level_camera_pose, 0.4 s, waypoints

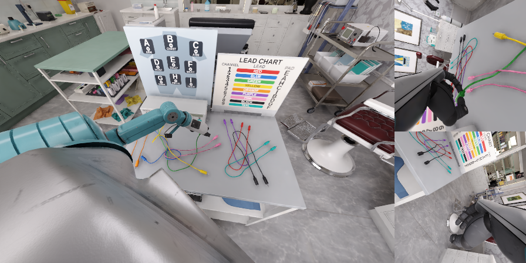R 504 422 -35, 42 91 -6, 14 0 99, 24, tips 15 27 124, 21 66 125, 4 66 125. L 21 511 427, 14 86 48, -96 0 29, 1, tips 16 -36 105, 22 -57 108, 7 -45 63. Base. Head 43 50. Camera 600, 0 76 64, 100 0 0
R626606241542591494514500599024t500500500i500500500m500500500 L505628357514586548404500529001t500500500i500500500m500500500 B500500500 E500500

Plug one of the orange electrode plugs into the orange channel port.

R626605241542591494514500599024m500501500 L515632336531589532429499571000t504484491i500517488
